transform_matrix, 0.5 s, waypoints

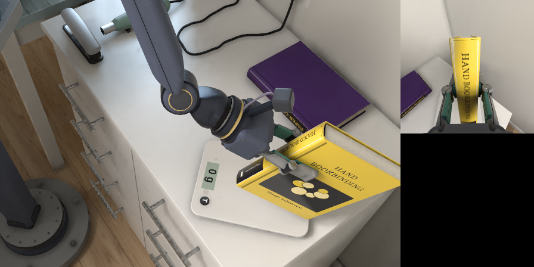R 722 -158 205, 88 -4 -47, -5 -100 -1, 31. Camera 594 -551 817, -5 56 -83, 99 16 4
matrix: 0.474 -0.046 0.879 0.722 -0.028 -0.999 -0.037 -0.158 0.880 -0.008 -0.475 0.205; gripper: 0.031

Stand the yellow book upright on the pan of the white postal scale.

matrix: 0.176 -0.046 0.983 0.669 -0.015 -0.999 -0.045 -0.156 0.984 -0.007 -0.176 0.172; gripper: 0.001
